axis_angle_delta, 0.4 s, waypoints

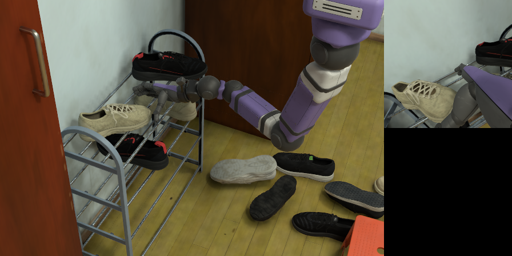R 580 -65 613, 50 71 -50, 82 -58 -1, 93, tips 15 -37 105, 21 131 99, 4 132 103, -13 132 100, -32 124 76. Base. Camera -167 1203 1819, 30 -68 -66, -91 -42 2

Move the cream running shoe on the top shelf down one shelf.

position: 2.0 2.7 -1.4; rotation: -0.89 0.11 0.43 0.8; thumb: 0.0 1.1 0.9; index: 0.0 -1.3 1.1; middle: 0.0 -1.3 1.1; ring: 0.0 -1.2 1.1; little: 0.3 -0.9 1.2
